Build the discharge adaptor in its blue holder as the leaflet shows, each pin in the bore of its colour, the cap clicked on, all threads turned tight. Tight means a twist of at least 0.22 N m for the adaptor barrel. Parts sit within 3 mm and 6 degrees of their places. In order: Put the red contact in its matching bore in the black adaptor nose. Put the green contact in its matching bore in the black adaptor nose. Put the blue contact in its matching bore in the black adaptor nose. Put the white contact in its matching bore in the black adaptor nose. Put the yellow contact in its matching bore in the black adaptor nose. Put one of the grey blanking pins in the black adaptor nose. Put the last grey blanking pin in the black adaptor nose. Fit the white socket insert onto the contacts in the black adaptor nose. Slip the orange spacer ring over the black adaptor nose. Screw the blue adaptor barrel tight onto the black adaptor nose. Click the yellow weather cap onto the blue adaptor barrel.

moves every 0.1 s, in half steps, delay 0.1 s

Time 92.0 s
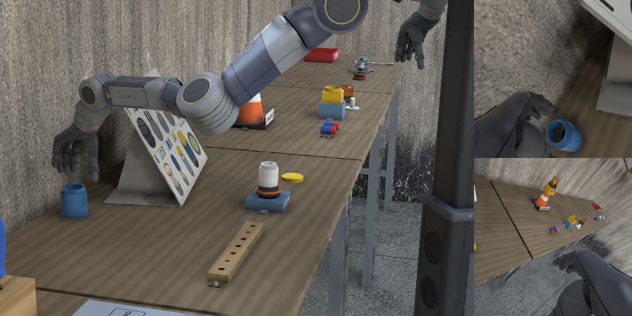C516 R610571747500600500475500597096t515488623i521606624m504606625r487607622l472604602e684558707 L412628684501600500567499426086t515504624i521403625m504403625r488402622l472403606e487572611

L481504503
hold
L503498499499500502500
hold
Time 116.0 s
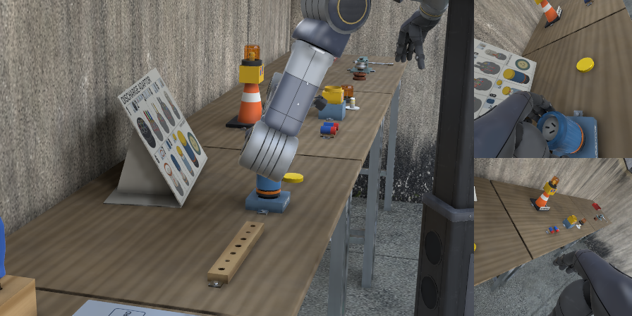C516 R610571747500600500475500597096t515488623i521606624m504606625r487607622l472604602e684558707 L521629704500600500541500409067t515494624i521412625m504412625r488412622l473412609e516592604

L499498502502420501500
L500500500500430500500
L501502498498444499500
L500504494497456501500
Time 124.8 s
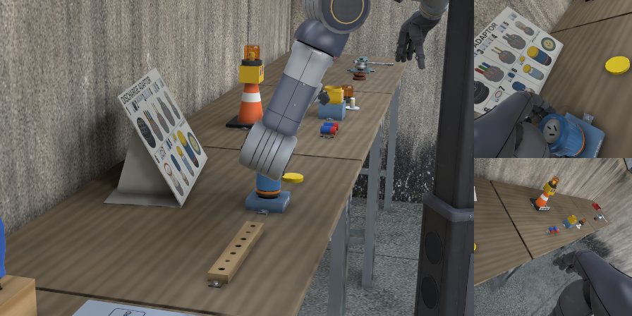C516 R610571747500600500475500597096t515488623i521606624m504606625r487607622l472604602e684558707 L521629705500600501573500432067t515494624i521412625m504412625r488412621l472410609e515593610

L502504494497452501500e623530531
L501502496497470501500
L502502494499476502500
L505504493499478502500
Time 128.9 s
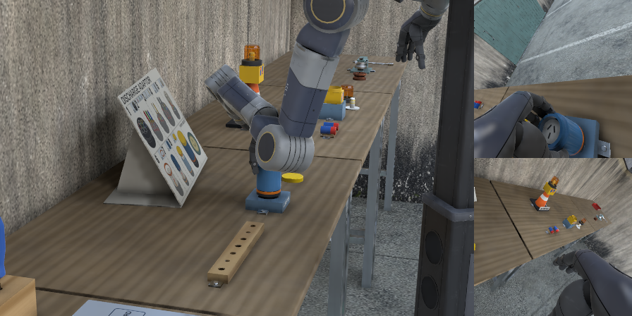C516 R610571747500600500475500597096t515488623i521606624m504606625r487607622l472604602e684558706 L521629704500600501406500467052t515486624i521418625m504419625r488426621l472424609e524598629

L494502498497600501500t499490499
L496502499499600502500e420438565
L496502499499602502500i499508500e410420565
L494502498499602502500t500490499e422408572
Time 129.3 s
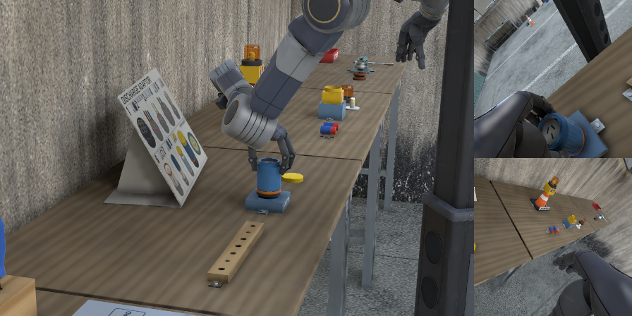C516 R610571747500600500475500597096t515488623i521606624m504606625r487607622l472604602e684558706 L521629704501600501409500542052t515486624i521418625m504420625r488426621l472424609e507587643

L494502498499594502500e443408572
L494502498499576502500t500489498i500509499e462420563
L494502498499552502500e480442546
L493502497499524502500
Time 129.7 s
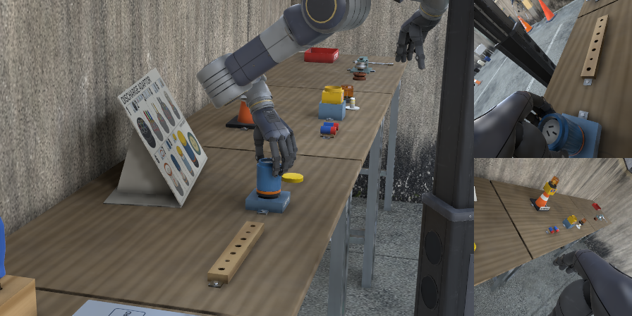C516 R610571747500600500475500597096t515488623i521606624m504606625r487607622l472604602e684558706 L521629705501600500452500588052t515486624i521418625m504419625r488426621l472424609e494569657

L493502497499506502500
hold
hold
Lt500493500i500505500m501503500
Lt500499500i500501500m500501500
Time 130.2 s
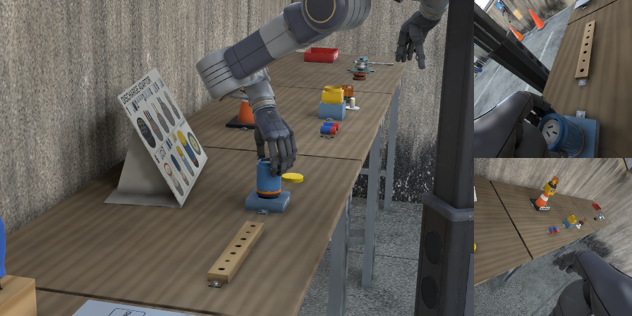C516 R610571747500600500475500597096t515488623i521606624m504606625r487607622l472604602e684558706 L521629705501600500458501591053t514487624i521418625m504419625r488426621l472424609e493565659

Lt500501500i500499500m500499500r500499500l500499500
Lt500502500i500498500m500497500r500497500l500497500
Lt500504500i500497500m500496500r500495500l500495500
Lt500507500i500494500m500494500r500491500l500491500
Lt501506500m500495500r500489500l500490500
Lt501503500i500498500m500497500r500491500
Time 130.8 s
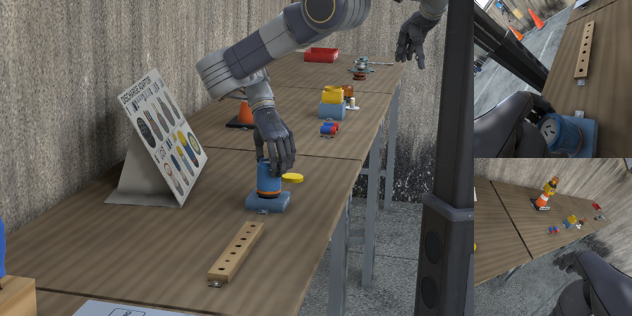C516 R610571747500600500475500597096t515488623i521606624m504606625r487607622l472604602e684558706 L520630705501600500458500591062t514491624i521414625m504414625r488421621l472418609e493565659

Li500501500m501500500
Lm500501500l500498500
L501498498500492500500e497494503
L500498496500472500500e486488492
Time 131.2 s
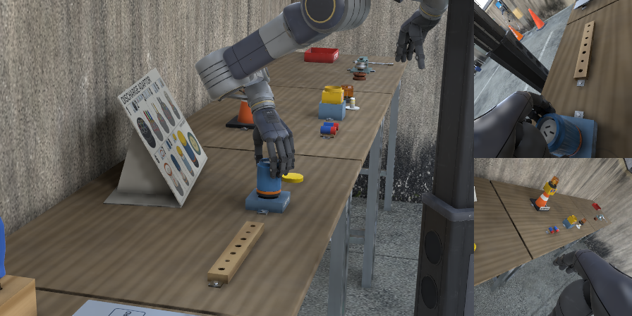C516 R610571747500600500475500597096t515488623i521606624m504606625r487607622l472604602e684558706 L520630705500600500458500591067t515494624i521412625m504412625r488412621l472411609e493565659

L500500496500448500500l500499500
L500500496500424500500e484520448
L500500494500406500500
L500498494500402500500
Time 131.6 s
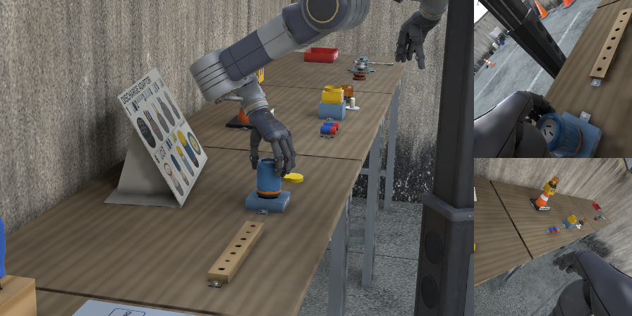C516 R610571747500600500475500597096t515488623i521606624m504606625r487607622l472604602e684558706 L520630704500600500427500569067t515494624i521412625m504412625r488412621l472410609e490566652

L500498496500402500500e503542406
L500498496500400500500
L502498494500400500500
L504498495502400501500e547548402
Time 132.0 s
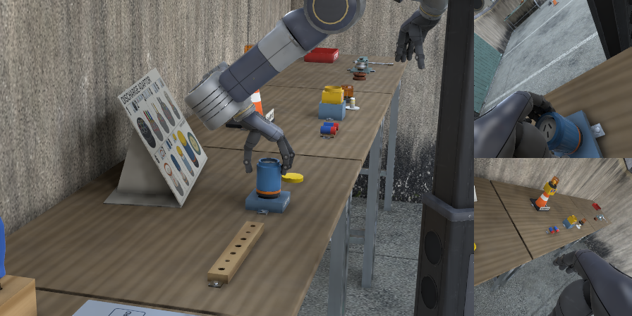C516 R610571747500600500475500597096t515488623i521606624m504606625r487607622l472604602e684558707 L520630704500600500400500499067t515494624i521412625m504412625r488412621l472410609e491576631

L504500495500400500500
L504500495500402500500
L503500497500406500500
L503498499500414500500e590540456
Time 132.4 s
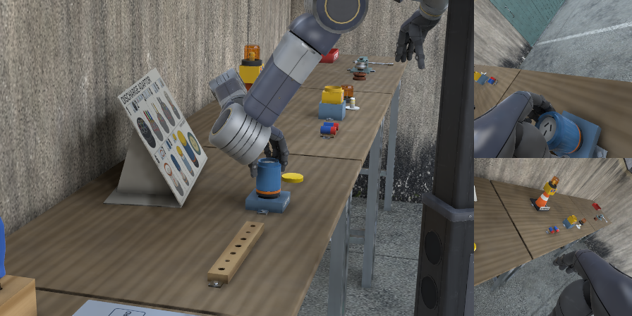C516 R610571747500600500475500597096t515488623i521606624m504606625r487607622l472604602e684558706 L520630703500600500429500430067t515494624i521412625m504412625r488412621l472410609e505588611

L500498500500422500500e557520464
L501498498500428500500e521502469
L501500496500430500500e501492477
L501500498500426500500e495492490
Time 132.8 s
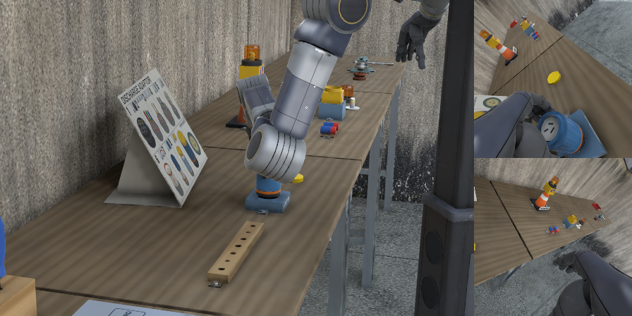C516 R610571747500600500475500597096t515488623i521606624m504606625r487607622l472604602e684558707 L521630703500600500483500402067t515494624i521412625m504412625r488412621l472410609e518593602

L501500498500424500500e499502508
L503500499500416500500e506512528
L502498501500408500500e515518549
L499496502500410500500e530524561
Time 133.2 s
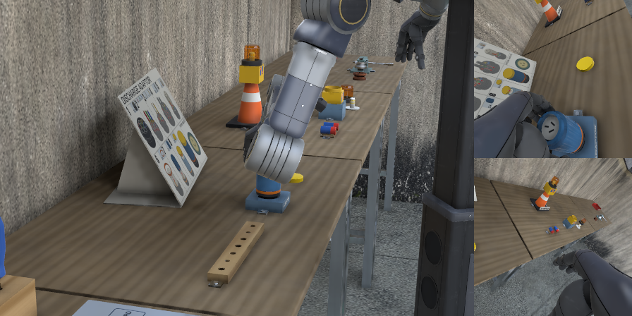C516 R610571747500600500475500597096t515488623i521606624m504606625r487607622l472604602e684558707 L521630703500600500541500409067t515494624i521412625m504412625r488412621l472410609e518593603

L499498502500418500500
L500500500500426500500
L501502498499438502500
L500504494497452501500
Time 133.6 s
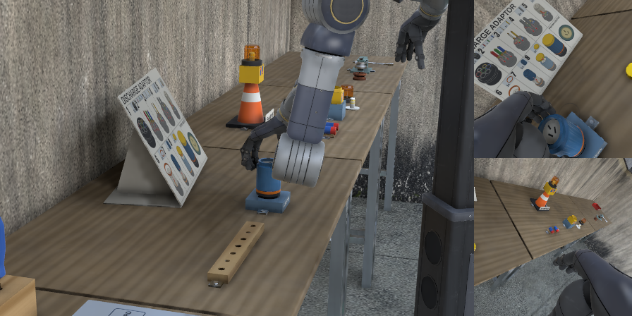C516 R610571747500600500475500597096t515488623i521606624m504606625r487607622l472604602e684558707 L521629705500600501587500450067t515494624i521412625m504412625r488412621l472410609e534600615

L501504492498470499500
L500502494498488499500e554494517
hold
L497502497500500500500
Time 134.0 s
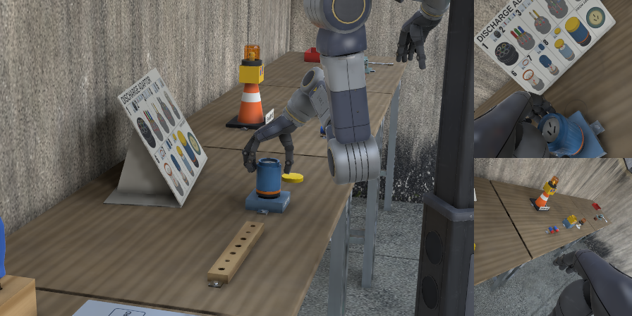C516 R611571747500600500475500597096t515488623i521606624m504606625r487607622l472604602e684558707 L522629704500600500596500473067t515494624i521412625m504413625r488412621l472410609e558600621

hold
Lt500497500i500502500m500502500r500502500l501501500
Lt500489500i500511500m500510500r500511500l501510500
Lt500491500i500505500m500502500r500506500l500506500
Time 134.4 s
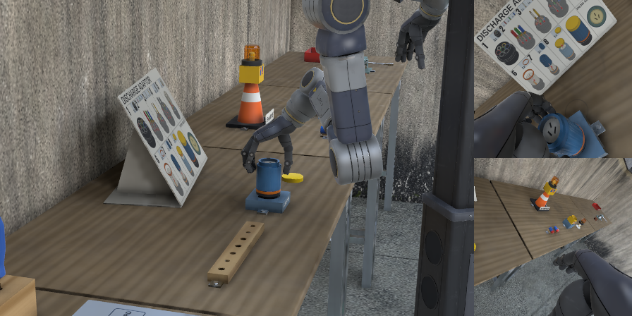C516 R610571747500600500475500597096t515488623i521606624m504606625r487607622l472604602e684558707 L521630704500600500596500473066t515494624i521413625m504413625r488412621l472410609e559600621

Lt500499500i500501500m500501500r500501500
Lt500501500m500505500r500504500l500503500
Lt501481498i500511499m500507499l500505500
Lt503462491i499521497m500511498l500504500
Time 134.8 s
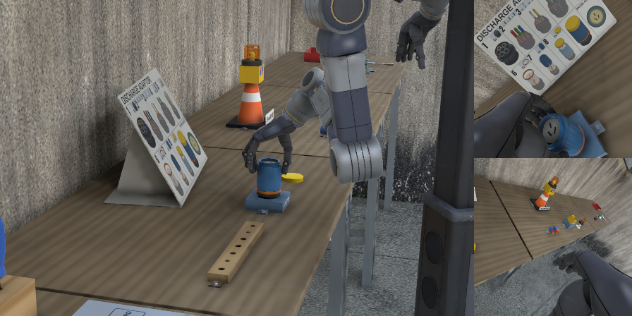C516 R610571747500600500475500597096t515488623i521606624m504606625r487607622l472604602e684558707 L521630704500600500596500473057t515489624i521417625m504418625r488419621l472418609e559600621

Lt505450482i499527494m501514496
Lt505454483
Lt504455484i499528494m501516496r500503500l500503500
L499500497t504460487i499525495m501516496
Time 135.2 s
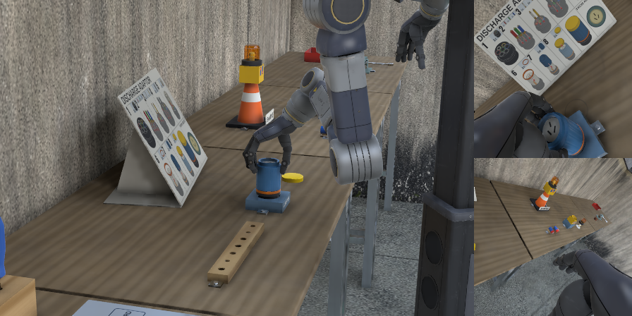C516 R610571747500600500475500597096t515488623i521606624m504606625r487607622l472604602e684558707 L521630704500600500596500473050t515484624i521418625m504419625r488423621l472422609e559600621

L499502497500508500500t503466491i500522497m501512498
L499502497500520500500t502474494i500518498m500510498
L499500497502528501500t501481497i500514499m500508499e373504473
L499500497500532500500t501486498i499512499m500507499e348492477
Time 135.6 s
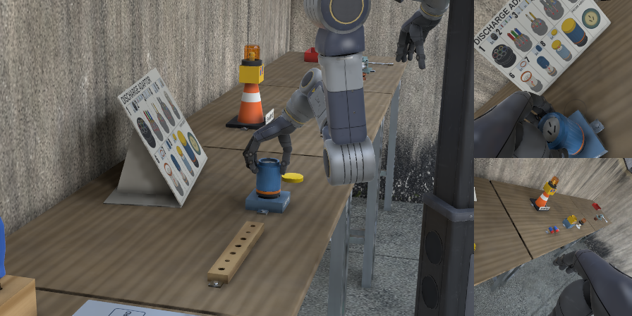C516 R611571747500600500475500597096t515488623i521606624m504606625r487607622l472604602e684558707 L521630704500600500594500466051t515484624i521418625m504419625r488426621l472424609e552601619

L498502495498538499500t501488498i499510499
L499500497500560500500t501486498i499511499
L500500494500582500500t501478496i500514498m501508498
L501502492498594499500t502469493i500518498m501510498
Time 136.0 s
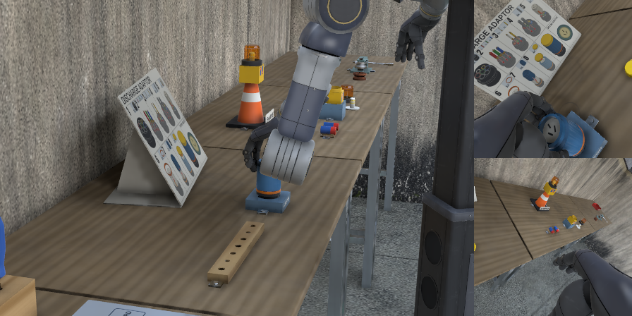C516 R610571747500600500475500597096t515488623i521606624m504606625r487607622l472604602e684558706 L521630704499600500578501437052t515487624i521419625m503420626r488426621l472424609e521596613

L500502494499596497500t501466492i500519497
L500502494499598497500i499520497m501511498
L500502494500596500500t501469492
L500502494500584500500t501471493i499520497e407384530
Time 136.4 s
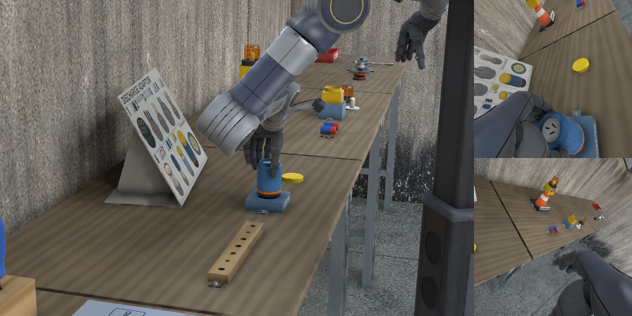C516 R610571747500600500475500597096t515488623i521606624m504606625r487607622l472604602e684558706 L521630704500600500516500401051t515485624i521418625m504420626r488426621l472424609e493576605

L500502494499572497500t501473494
L500502494499562497500t501475495i500518498m501511498
L498502495500554500500t502477496i500517498e458398574
L498502495499550502500t502478496i499516498e481444553
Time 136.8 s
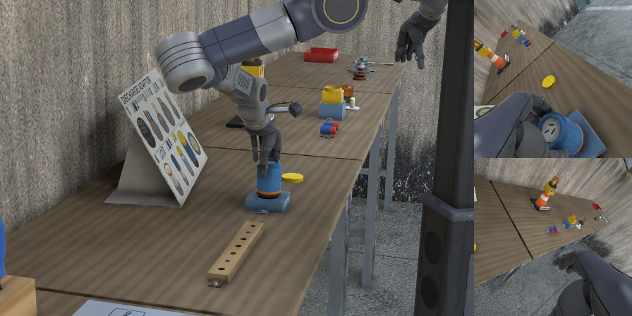C516 R610571747500600500475500597096t515488623i521606624m504606625r487607622l472604602e684558706 L521630704500600500460500408051t514484624i521418626m504419626r488426621l472424609e475550616

L497502497499550502500t502479496e501506520
L498502495497554501500m500510498
L498502495497566501500t501478496
L497504497497582501500t501475495i500518498m500511498
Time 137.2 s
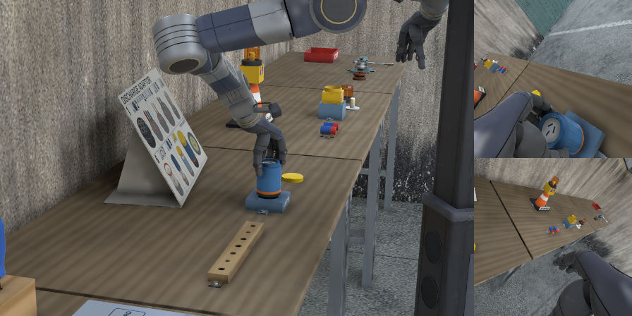C516 R610571747500600500475500597096t515488623i521606624m504606625r487607622l472604602e684558706 L520630704500600501429500430051t515485624i521418626m504419626r488426621l472424609e474547621

L497504497498594499500t501474494i500519497e512522573
L497502497500598500500
L496502499499598502500e518496602
L496504499499598504500
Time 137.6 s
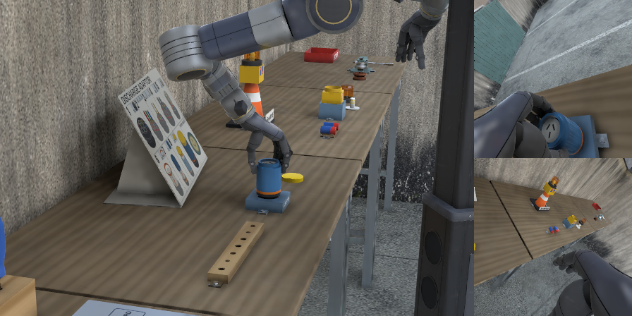C516 R610571747500600500475500597096t515488623i521606624m504606625r487607622l472604602e684558707 L520630704501600501401501489051t515484624i521418625m503419626r488426621l472424609e476552634

L496502499499588502500e529488595
L496502499499568502500
L498502499499554502500t501475495i499518498m501511498
L496502499499548502500
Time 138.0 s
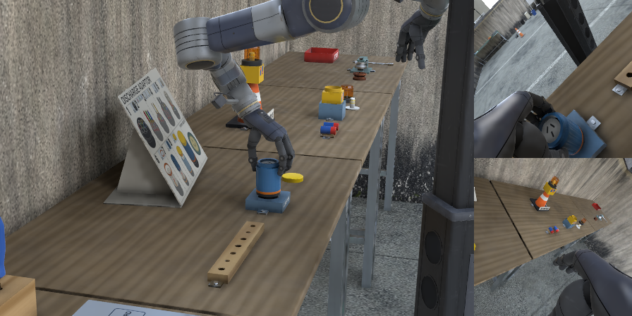C516 R610571747500600500475500597096t515488623i521606624m504606625r487607622l472604602e684558706 L520630704501600500413501550051t516484624i521418625m503419626r488426621l472424609e481549653

L497502497499538502500e518490537
Lt496476495
Lt494476494i501520497
Lt492476494m502510498
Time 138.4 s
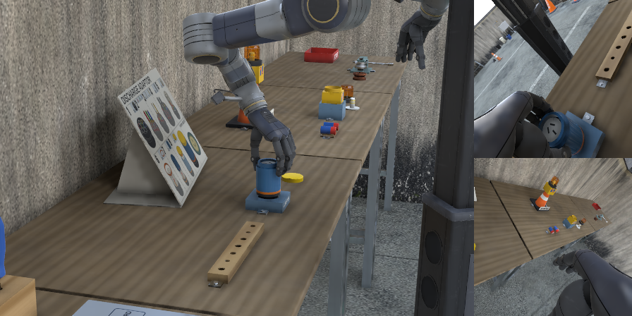C516 R610571747500600500475500597096t515488623i521606624m504606625r487607622l472604602e684558706 L521630705501600500428501570050t520484625i519417625m502420626r488426621l472424609e484548660

hold
L495502496501494503500t491474494i502521497
L495502496501476503500
L495502496499462502500
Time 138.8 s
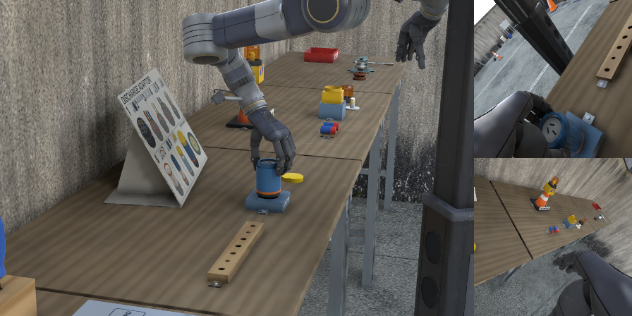C516 R610571747500600500475500597096t515488623i521606624m504606625r487607622l472604602e684558706 L520630704501600500426500567050t518484624i520417625m502420626r488426621l472424609e484548659

L495502496500454500500e484508464
L497502497500464500500t499475495i499518498
L497502497502482501500t503476495m501513497r500501500
Lt506477496i499516498r500503500
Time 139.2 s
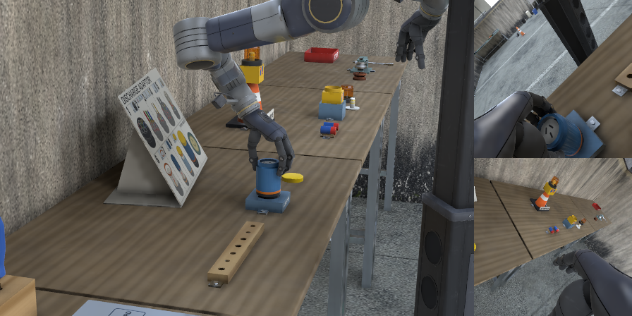C516 R610571747500600500475500597096t515488623i521606624m504606625r487607622l472604602e684558706 L520630704501600500410501543051t508484624i522419625m504418626r488426621l472424609e480549651

L499502497499500502500
Lt507477496m500512498
L499502497
Lt503488498i499508499m500506499r500501500
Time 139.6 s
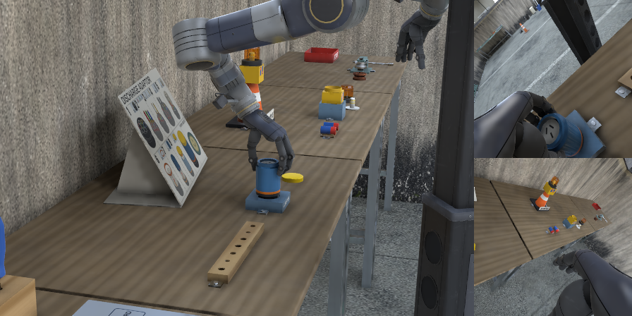C516 R610571747500600500475500597096t515488623i521606624m504606625r487607622l472604602e684558706 L520630704501600500409501541051t510485624i522419626m504419625r488428622l472424609e480550650

Lt499500500i499500500m501500500r500499500
Lt499501500i500498500m500498500r500498500l500498500
Lt500502500i500497500m500497500r500496500l500497500
Lt500503500i500497500m500497500r500496500l500495500
Lt502509500i500493500m500493500r500487500l500489500
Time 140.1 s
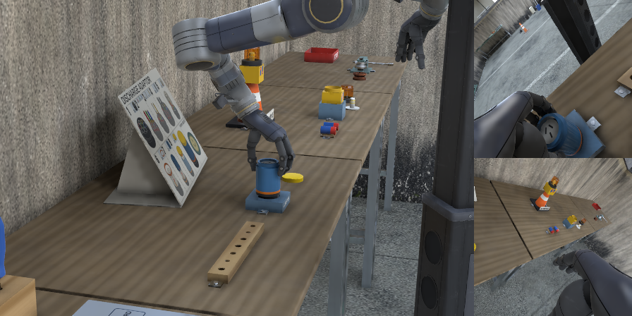C516 R610571747500600500475500597096t515488623i521606624m504606625r487607622l472604602e684558706 L520630704500600500409500541057t509487624i522416626m504416625r488425622l472422609e480550650

Lt503516500i500485500m500484500r501483500l500484498
Lt504513500i499488500r500479499
Lt503507500i499495500m500495500r500488500l501494498
Lt502502500i499501500r499496500l500496498
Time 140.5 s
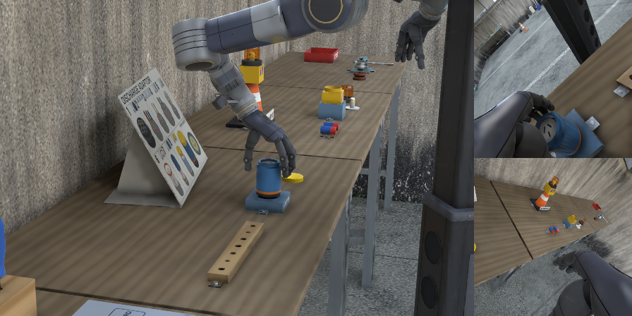C516 R610571747500600500475500597096t515488623i521606624m504606625r487607622l472604602e684558706 L520630704500600500409500541086t513502624i522402626m504401626r488404621l472406607e480550650

L503488499t502500500
L501472498
L504452500500496500500
L511432504500488500500l500501501e486464492
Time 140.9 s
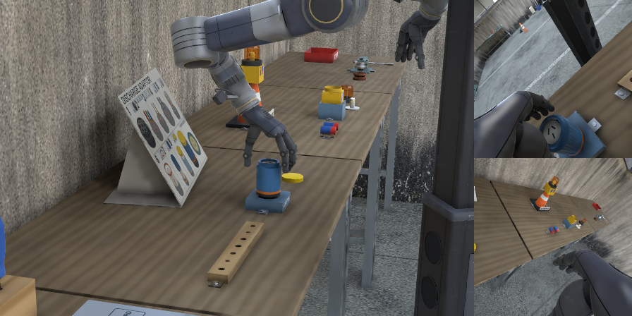C516 R610571747500600500475500597096t515488623i521606624m504606625r487607622l472604602e684558706 L520626704500600500408500540084t515503624i521404626m504403626r487403622l472403606e479549650

L522430509500480500500
L535444516500470500500l500500501
L540460518500464500500
L541468521500464500500
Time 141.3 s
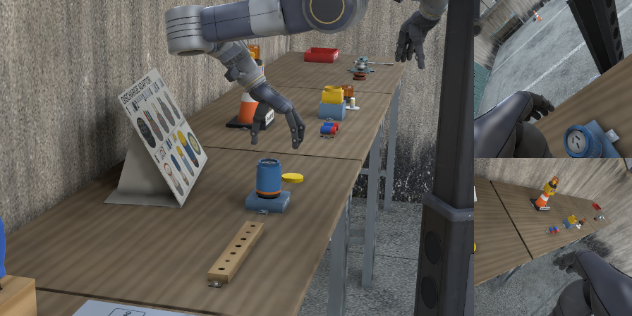C516 R610571747500600500475500597096t515488623i521606624m504606625r487607622l472604602e684558706 L526613707500600500403500523084t515503624i521404626m504403626r487403622l472403606e477542648

L539474520500464500500e496486499
L538476519503464499500
L536478517503464499500
L535480516500464500500
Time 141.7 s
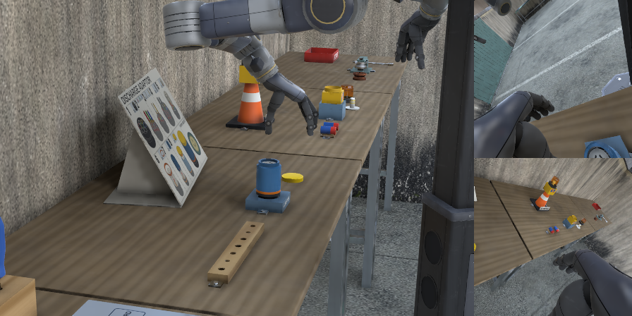C516 R610571747500600500475500597096t515488623i521606624m504606625r487607622l472604602e684558707 L534607712500600500400500495084t515503624i521404626m504403626r487403622l472404607e476540646

L532482517500464500500e500482506
L533484520500464500500e499478508
L531488521500464500500e501478513
L529494524501464498500e502478516
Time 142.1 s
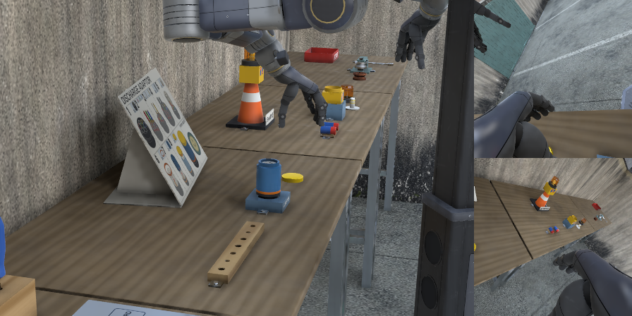C516 R610571747500600500475500597096t515488623i521606624m504606625r487607622l472604602e684558706 L541603716500600500405500467084t515503624i521404626m504403626r487403622l472404607e475536647

L526498527503464499500e506480522
L522502526500464500500
L517506528500464500500
L514512529500464500500
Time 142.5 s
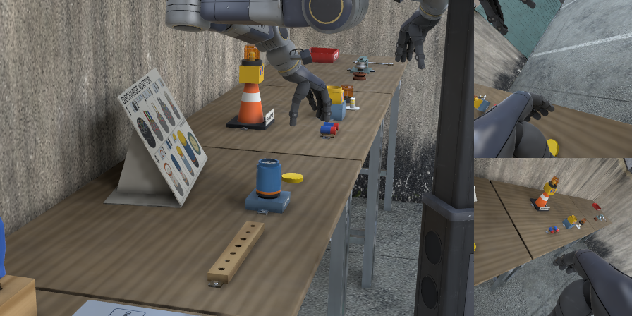C516 R610571747500600500475500597096t515488623i521606624m504606625r487607622l472604602e684558707 L546604723500600500418500443084t515503624i521404626m504403626r487403622l472404607e476531651

L511516528500464500500
L507520526502464501500e519472538
L503522525502464501500e520476536
L501522524501462498500
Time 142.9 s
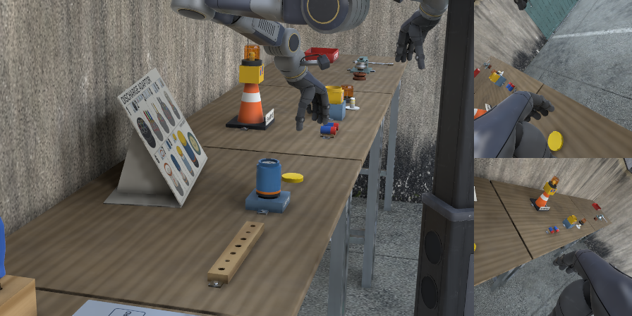C516 R610571747500600500475500597096t515488623i521606624m504606625r487607622l472604602e684558707 L548608730499600500437500423084t515503624i521404626m504403626r487403622l472404607e480525659

L499522525501462498500
L495526524500462500500
L495528524500462500500
L493528523500464500500
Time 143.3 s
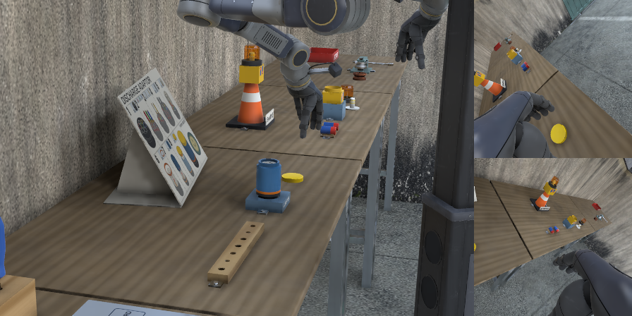C516 R610571747500600500475500597096t515488623i521606624m504606625r487607622l472604602e684558707 L547614736500600500461500408084t515503624i521404626m504403626r487403622l472404607e483529664

L494528521502464501500
L493528523502464501500
L493530523500464500500
L490530524500464500500e528540517
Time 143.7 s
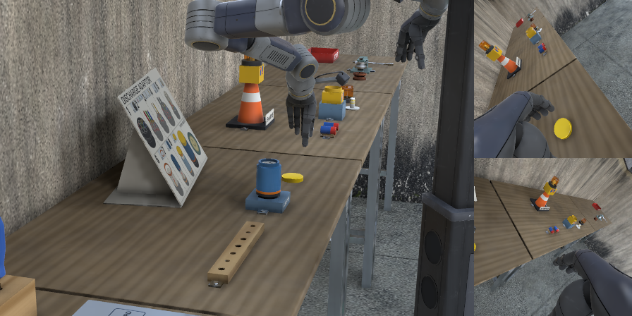C516 R610571747500600500475500597096t515488623i521606624m504606625r487607622l472604602e684558707 L546620741500600500488500401084t515503624i521404626m504403626r487403622l472404607e485542665

L490532524502464501500e529536518
L490534524502464501500e533538520
L490538526500464500500e536538523
L488538530500464500500
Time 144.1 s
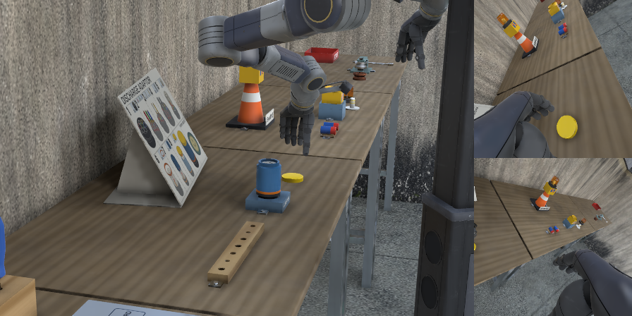C516 R610571747500600500475500597096t515488623i521606624m504606625r487607622l472604602e684558706 L544628747500600500516500401084t515503624i521404626m504403626r487403622l472404607e492550669

L488540530500464500500
L488544532500466500500
L486540529501472503500
L491528522501478503500
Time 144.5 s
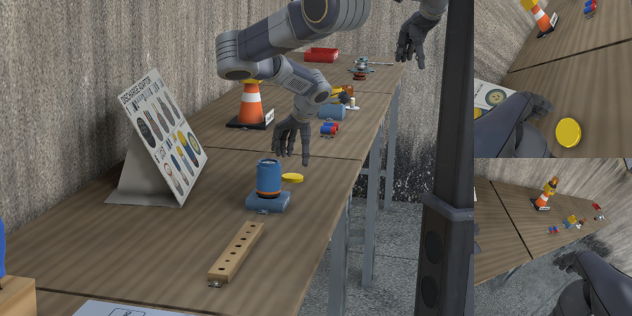C516 R610571747500600500475500597096t515488623i521606624m504606625r487607622l472604602e684558707 L541638755500600499542499409084t515503624i521404626m504403626r487403622l472404607e501558674

L495516513500486500500
L497506503
hold
hold
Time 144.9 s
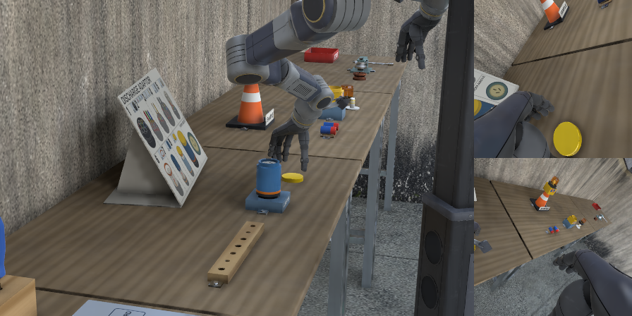C516 R610571747500600500475500597096t515488623i521606624m504606625r487607622l472604602e684558707 L540641757500600499549499413084t515503624i521404626m504403626r487403622l472404607e506561676

hold
L501516498t500495500i500503499m500504499r500505500l500504502e509502504
L501532498e516510504
L501538496t500495500i500504500m500505500r500505500e517516500
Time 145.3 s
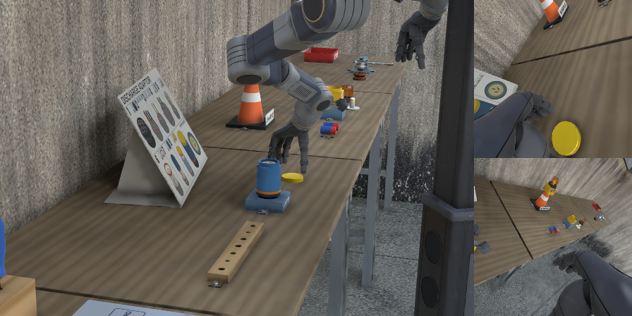C516 R610571747500600500475500597096t515488623i521606624m504606625r487607622l472604602e684558706 L540644757500600499549499413079t515500624i521406625m504405625r487406622l472407608e507561677

L501534496502500501500t500496500m500502500r500503500e517516500
L501520496t500485500i500509501m500505500e512508503
Lt500496500i500502500m500501500
Lt500488500i500507500m500505500
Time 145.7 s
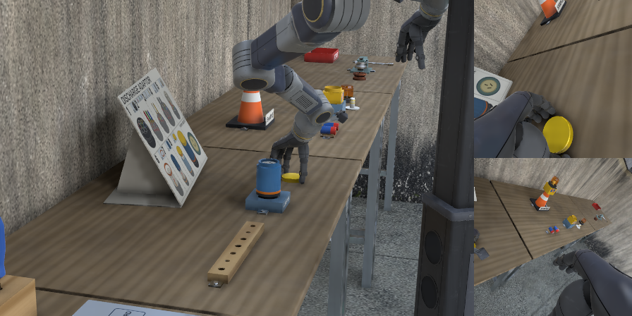C516 R610571747500600500475500597096t515488623i521606624m504606625r487607622l472604602e684558706 L540650757500600500549500413063t515490625i521412626m504410625r487410622l472410609e510564677

Lt500507500i500498500m500500501
Lt500498500i500502500m500504500r500504500l500504500
Lt500498500i500509500m500511500r500512500l500511500
Lt500497500r500512500l500510500
Lt500497500i500504500m500505500r500505500
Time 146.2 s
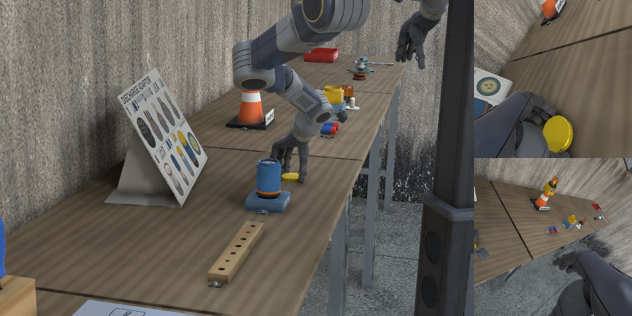C516 R610571747500600500475500597096t515488623i521606624m504606625r487607622l472604602e684558706 L540650757500600500549500413057t515488625i521416626m504416625r487415622l473415610e510564677

Lt500494499i500502499r500505500l500502499
Lt501476496i500510498m500504499r500503500
Lt503462490i499519497m500509498
Lt504460488i499523496m500512497
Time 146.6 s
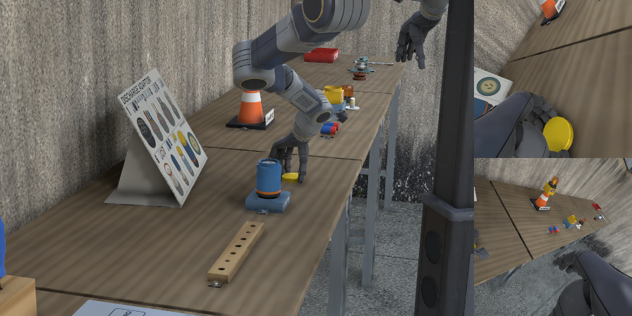C516 R610571747500600500475500597096t515488623i521606624m504606625r487607622l472604602e684558706 L540650757500600500549500413051t515486624i521420625m504420626r487424622l473422609e510564677

Lt504462488i499524495m500514496r500502500l500502500
Lt503467491i500524496m500514497r500503500l500503500
Lt502472493i500520497m501513497
L499482497t501477495i499517498m501510498
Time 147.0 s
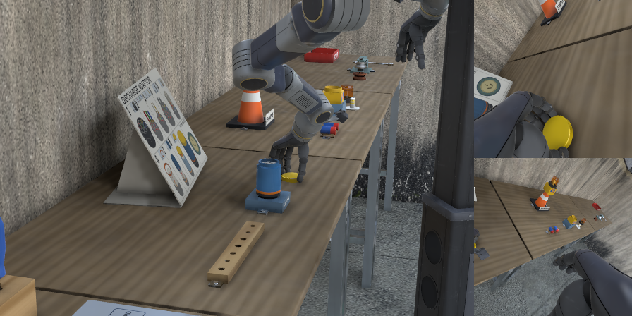C516 R610571747500600500475500597096t515488623i521606624m504606625r487607622l472604602e684558706 L540650757500600500549500413049t515483624i521419625m504420625r487426622l473424609e510564677

L496462494t501483497i499513499m501508499
L486442481500498500500t501487498i499511499m500507499
L475428464500494500500t501490499i500509499m500506499e449470478
L465420452500492500500e441466470
